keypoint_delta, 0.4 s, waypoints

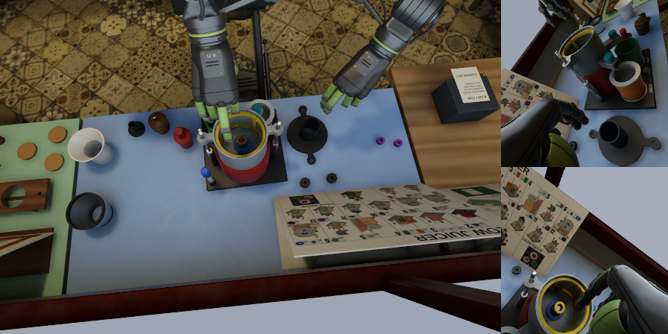R -46 466 269, 6 100 6, 8 5 -100, 81, tips 15 -12 123, 21 54 125, 4 114 124, -12 55 122, -28 76 109. L 204 567 351, 0 100 1, 73 -1 69, 69, tips 14 -5 124, 23 -88 126, 6 -89 125, -10 -41 66, -21 -39 60. Base. Camera 1513, -2 96 29, 100 2 0

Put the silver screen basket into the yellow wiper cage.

R387498461504501499504497490t500500500i500500500m500500500r500499499l500500500 L455577477509500488490499512t500500500i500500500m500500500l500500500 B500500500
